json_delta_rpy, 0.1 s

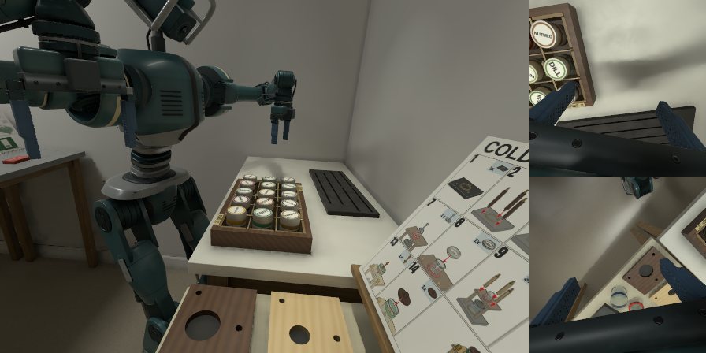R 258 -361 263, -1 0 -100, 26 97 0, 110. L 307 295 190, 0 -1 -100, -2 100 -1, 110. Base. Camera 649 -575 347, -39 86 -32, 90 43 5

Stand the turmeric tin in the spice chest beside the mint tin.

{"left": {"position": {"x": -0.1, "y": 0.9, "z": 0.0}}}
